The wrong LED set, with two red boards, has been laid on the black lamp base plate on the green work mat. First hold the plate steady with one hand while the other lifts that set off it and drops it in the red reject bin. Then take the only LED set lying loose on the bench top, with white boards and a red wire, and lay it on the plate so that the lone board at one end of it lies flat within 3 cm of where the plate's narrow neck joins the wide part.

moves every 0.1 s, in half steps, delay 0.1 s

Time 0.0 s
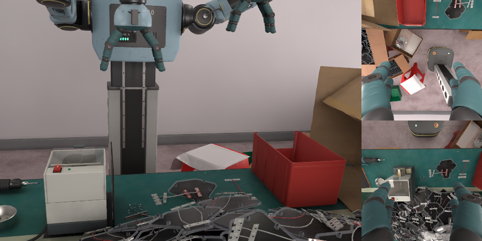C516 R474529461500600500598500520112t519434631i519566631m481566631r481434631e415486509 L557508541500600500402500480112t519566631i519434631m481434631r481566631e580473611

R496498503 L496498503
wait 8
R498500504t500501500i500499500m500499500r500501500 L498502504t500499500i500501500m500501500r500499500
R501504507497492501500t500505500i500495500m500495500r500505500 L501512512t500488500i500512500m500512500r500488500
R507508512492482503500 L502528523e513532515
R515514520487468505500t500504500i500496500m500496500r500504500 L505554540500498500500t500489500i500511500m500511500r500489500e524570525
R522518528483458507500t500504500i500496500m500496500r500504500 L505576549t500489500i500511500m500511500r500489500e521582539
R525522532482452509500t500504500i500496500m500496500r500504500 L498584537t500489497i500511499m500511499r500489499e513566533
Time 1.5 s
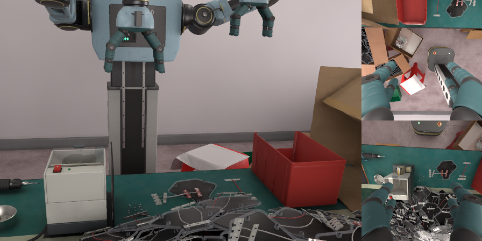C516 R476530462499600496596502529106t519439631i519561631m481561631r481439631e414486509 L558512544500600500402500479093t519554631i519445631m481445631r481555631e583479613

R523522531482452509500t500504500i500496500m500496500r500504500 L489576504t500489493i500511495m500511495r500489495e516552494
R520520527482454509500t500504500i500496500m500496500r500504500 L481564471t500485485i500511488m500511488r500489488e530578441
R519520525483456507500t500504500i500496500m500496500r500504500 L478556449t500485483i500517482m500517482r500483482e536634393
R518520522486460507500t500504500i500496500m500496500r500504500e498502499 L477544440500498500500t500488487i500514485m500514485r500486485e525638383
R516516523487466505500t500504500i500496500m500496500r500504500e498502499 L479530441t500501500i500504497m500504497r500496497e504608393
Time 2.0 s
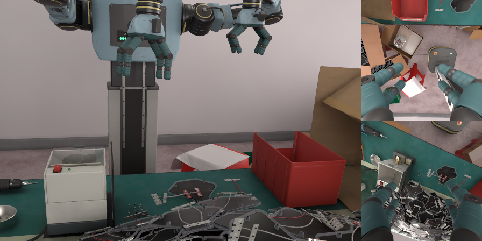C516 R481535468495598482580515558093t519446631i519555632m481555632r481445632e413485508 L557528543500600501402500480053t519532618i519463622m481463622r481537622e588496609

R514514522488468506500t500504500i500496500m500496500r500504500e498500499 L477518442t500494497i500510496m500510496r500490496e500562407
R511512523488470506500t500504500i500496500m500496500r500504500 L474514443t500498498i500503496m500503496r500497496e494536420
R515516525486464507500t500504500i500496500m500496500r500504500 L474518430t500491495i500512494m500512494r500488494e490524420
R523522531480452508500t500504500i500496500m500496500r500504500 L468528405t500487492i500520487m500520487r500480487e481520405
R529528536477440511500t500504500i500496500m500496500r500504500 L462534380498498499500t500500499i500500499m500500499r500500499e471508389
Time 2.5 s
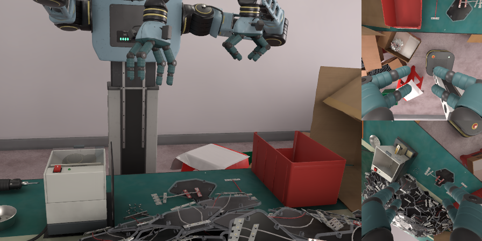C516 R485538472497596471562524574082t519452631i519549631m481549631r481450631e412485508 L553533530499600501402500478033t519525611i519476612m481476612r481524612e588511589

R534532541474432512500t500504500i500496500m500496500r500504500 L457538367t500506501i500492501m500492501r500508501e465494388
R533534542473428514500t500504500i500496500m500496500r500504500 L455540363t500509503r500513504e459476392
R532534544472428513500t500504500i500496500m500496500r500504500 L455540361496498498500t500504502e451470394
R533534542472428513500t500504500i500496500m500496500r500504500 L457538362
R534534541474428512500t500504500i500496500m500496500r500504500 L457538362496496498500
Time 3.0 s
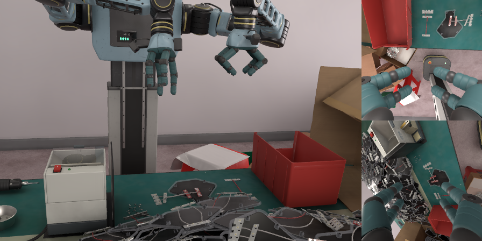C516 R492545479506589454519544588070t519458631i519544631m481544631r481456631e413485509 L544542503500600502403500477035t519526610i519475610m481475610r481525611e581510565

R536536537474432512500t500505500i500496500m500496500r500504500 L455540363
R535538534477438511500t500505500i500496500m500496500r500504500 L447544366
R535542530480448510500t500505500i500496500m500496500r500504500 L432548377
R537542524486462507500t500505500i500496500m500496500r500504500 L413552394
R535542515491476505500t500505500i500495500m500495500r500505500 L402554418
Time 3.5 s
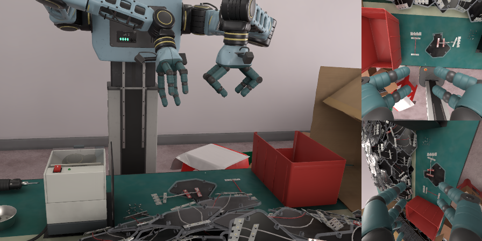C516 R500553486523580445474559576058t519465631i519539631m481539631r481461631e415486508 L534551474500600502403501476036t519526611i519474610m481474610r481526611e562509543

R528536502t500505500i500495500m500495500r500505500 L402548445
R519528493498494499500t500505500i500495500m500495500r500505500 L418540468
R513518491t500505500i500495500m500495500r500505500 L440528482
R506510492t500506500i500495500m500495500r500505500 L464518492
Rt500506500i500494500m500494500r500506500 L481508498
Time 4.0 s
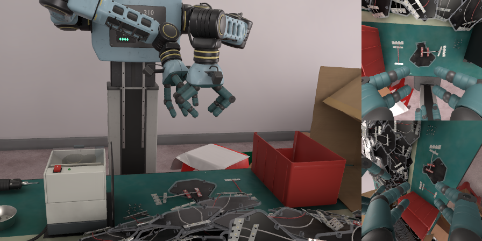C516 R506560487528579445465562570044t519472631i519532632m481532632r481468632e420491508 L516560461501600501403501476036t519526611i519474610m481474610r481526611e542510533

Rt500506500i500494500m500494500r500506500
Rt500506500i500494500m500494500r500506500
Rt500506500i500494500m500494500r500506500
Rt500506500i500494500m500494500r500506500
Rt500506500i500494500m500494500r500506500
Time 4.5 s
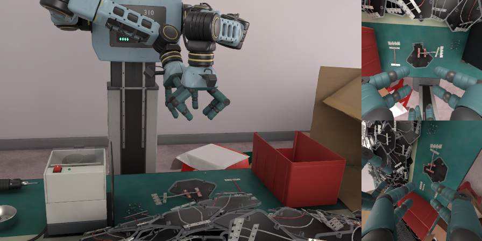C516 R507561486528579445465562570027t519481631i519524632m481524632r481476632e420491508 L514561460500600500403500476036t519526611i519474610m481474610r481526611e540511532

Rt500506500i500494500m500494500r500506500
Rt500505500i500494500m500494500r500506500
R498498504i500494500m500494500r500506500 L497498505
Ri500494500m500494500r500506500
Ri500496499m500496499r500504499
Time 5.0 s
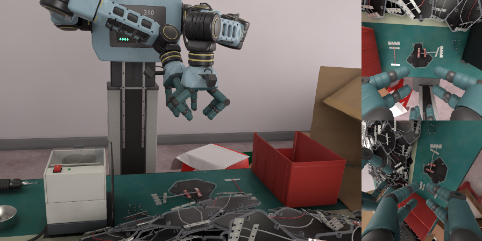C516 R507561486528579445465562570010t519490631i519516632m481516632r481484632e420491508 L514561461500600500403500476036t519526611i519474610m481474610r481526611e541511532

Rt500504498i500493497m500493497r500507497
Rt500500499i500497500m500497500r500503500
Rt500499500
Rt500498501
R496504503 L499504502
R496514503e502512501 L499516502e496518498
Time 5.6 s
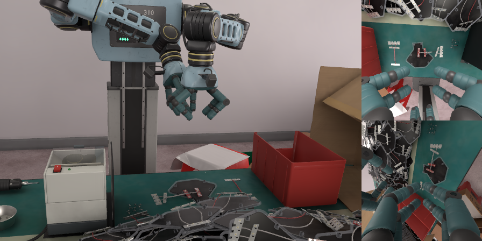C516 R507561486528579445465562570004t519490631i519510631m481510631r481490631e420491508 L514561461500600500403500476036t519526611i519474610m481474610r481526611e541511533

R499530502e504526502 L498530504e496534498
R499544502e504544502 L498544504e496550498
R500556500e503558499 L499556502e496558498
R499568502e503568499 L499570502e496564500
R499568502e503568499 L499568502e496564500
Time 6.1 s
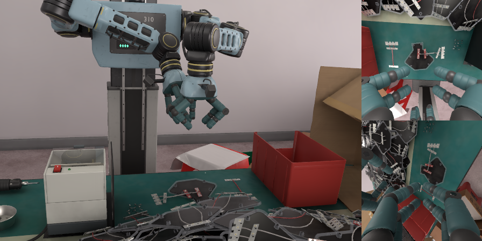C516 R507568486528579445465562570004t519490631i519510631m481510631r481490631e420497509 L514568461500600500403500476036t519526611i519474610m481474610r481526611e541518533

R498562504e503564499 L498562504e496560498
R498560504e500562500 L498558504e498560499
R498556504e500560500 L498554504e496558498
R497558501e500560500 L499556502e496558498
R497556501e500560500 L499556502e496558498
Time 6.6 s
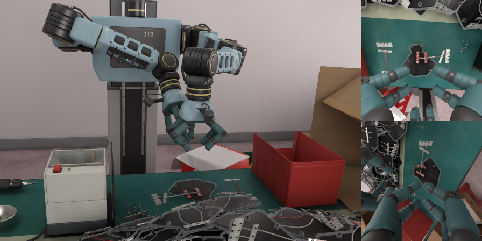C516 R507582486528579445465562570004t519490631i519510631m481510631r481490631e421511509 L514582461500600500403500476036t519526611i519474610m481474610r481526611e541531533

R497556501e500560500 L499556502e496558498
R499558502e503562499 L499558502e496560498
R499558502e503560499 L498556504e496560498
R499554502e500558500 L498554504e496558498
R499544502e498552499 L498544504e498552499
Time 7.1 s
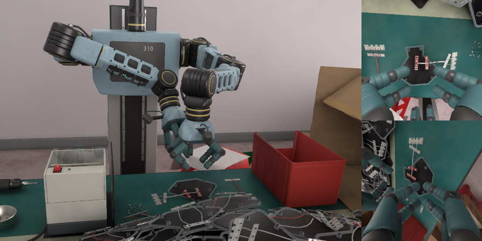C516 R507594486528579445465562570004t519490631i519510631m481510631r481490631e421523508 L514595461500600500403500476036t519526611i519474610m481474610r481526611e541543533

R499530502e498540499 L499530502e496538498
hold
hold
hold
L500502504
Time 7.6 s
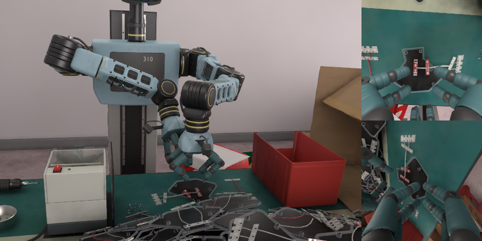C516 R507600486528579445465562570004t519490631i519510631m481510631r481490631e420530509 L514601461500600500403500476036t519526611i519474610m481474610r481526611e541551532

R500504496 L500508504
R503508488 L500516504
R506514478 L500526504500498500500
R509518471 L499534506
R508524469 L499540506
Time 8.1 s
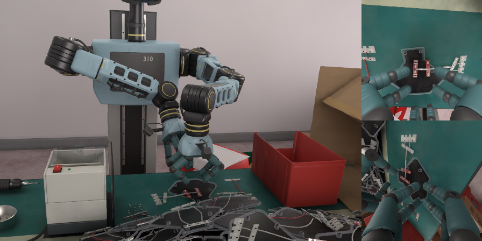C516 R507602484528579445465562570004t519490631i519510631m481510631r481490631e421531508 L514604461500600500403500475036t519526611i519474610m481474610r481526611e541552533

R508526469 L499542506
R505526476 L500538504
R503524484 L498534504
R502518492 L498526504
R502512496 L498520504
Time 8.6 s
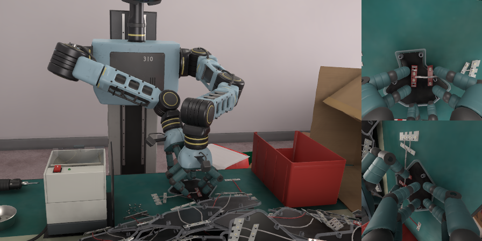C516 R509607478528579445465562570003t519490631i519509631m481509631r481490631e423535508 L514612462500600501403500475036t519526611i519474610m481474610r481526611e541556533

L499514502
Ri500503501m500503501 L499510502
R500506500
Ri500504501m500504501 L501510503500498500500i500499501m500499501r500501501
Ri500505502m500505502
Ri500506502m500506502
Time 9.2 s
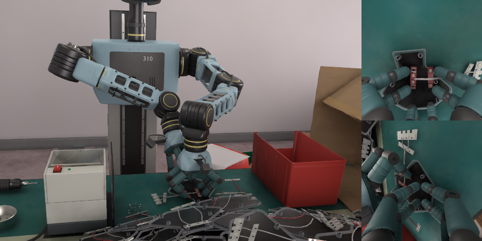C516 R509608478528579445465562570000t519490631i519507630m481507630r481490631e423536508 L514614462500600500403500474036t519526611i519474610m481474610r481526610e541556533

Ri500507502 L500510500500500500500
Rm500507503 Li500498502m500498502r500502502
Ri500508503m500508503
Ri500508503
Ri500509503m500509503 Lt500498498i500504499m500504499r500496499
L502510501
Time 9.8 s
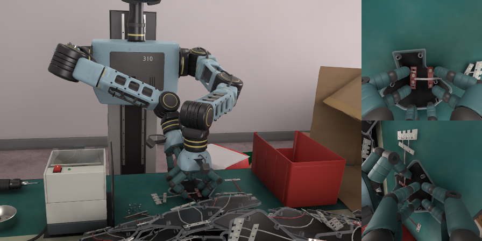C516 R509608478528578445465562570001t519490631i519507630m481507630r481490631e423536508 L514613462500600500403500474036t519526611i519474610m481474610r481526610e540556533

Rm500509503 Lt500497498
Ri500510504m500510503 Lt500496499i500505500m500501500r500495500
Lt500495500i500505500
Ri500510504 Lt500495500i500505500
Ri500510504m500510504 Lt500495500i500501500r500501500
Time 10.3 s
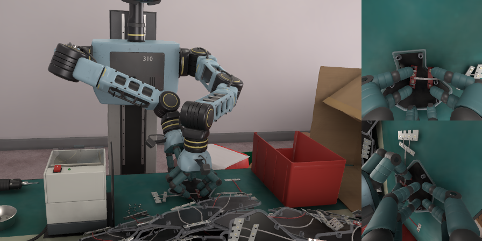C516 R509608478528578445465562570002t519490631i519508630m481508630r481490631e423536508 L514614462500600500403500474026t519521609i519479609m481476609r481522609e541557533

Ri500511504m500511504 Lt500499499i500502499m500501499r500499499
Lt500498498i500505497m500504498r500496498
L501508503t500497498i500508496m500507497r500493497
Ri500511504 Lt500496498i500508496m500508497
Ri500512504
Rm500512504
Rm500512503
Ri500512503
hold
Ri500513504 L501506503
Ri500513504 L501496503
Rm500512504 L501482503
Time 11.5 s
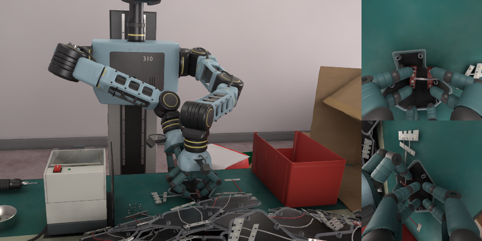C516 R509608478528578445465562570003t519490631i519509631m481509631r481490631e423536508 L514614462500600500403500474025t519521609i519479609m481476609r481522609e541557533

L501452503
L504420502500502500500
L522390504500510500500
Ri500513504m500512504 L548374510500522500500
L584380518500546500500
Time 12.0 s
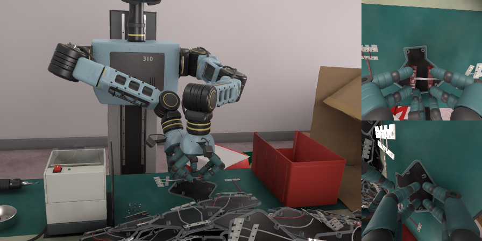C516 R509607478528578445465562570003t519490631i519509631m481509631r481490631e423536508 L516600462500600500403500477025t519521609i519479609m481476609r481522609e543552533

Ri500514504m500513504 L615400524500568500500
L639422529500582500500
L652440530503588499500
L657454533501588498500
L660466532501588498500
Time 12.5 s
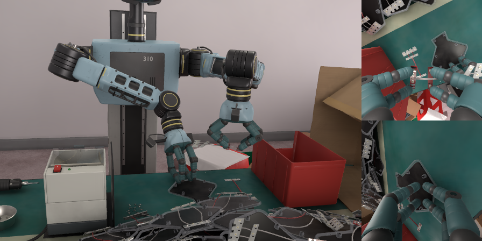C516 R509607478528578445465562570003t519490631i519509631m481510631r481490631e423536508 L542581467500600499404500528025t519521609i519479609m481476609r481522609e557543540

L662478533501590498500
L660490532501590498500
L649500531501590498500
L633506528501586498500m500507496r500492496
L599508521501570498500
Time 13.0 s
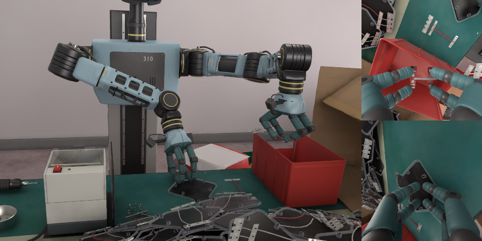C516 R509607478528578445465562570003t519490631i519509631m481510631r481490631e423536508 L575578474499600499441500581025t519521609i519479609m481476609r481522609e568540548

L567508512501550498500
Ri500515504 L537504506501530498500
hold
hold
Ri500515503m500513504 L497500501499500497500
